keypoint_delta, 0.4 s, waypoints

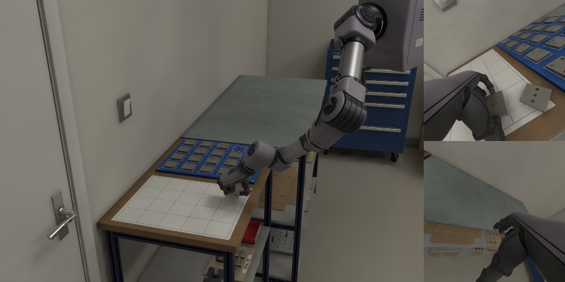R 683 613 2033, 0 100 0, -68 0 74, 96, tips 15 -12 123, 26 105 124, 5 106 125, -16 106 122, -40 102 103. L 61 781 1326, 7 99 14, 95 -2 -32, 27, tips 14 -18 109, 24 -76 109, 5 -44 66, -12 -41 58, -27 -39 53. Base. Camera 809, -1 40 92, 100 2 0

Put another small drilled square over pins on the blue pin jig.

R500500500 L503487585493499490529499498t503488497i499513496m500499498r500498498l500499498 B500500500
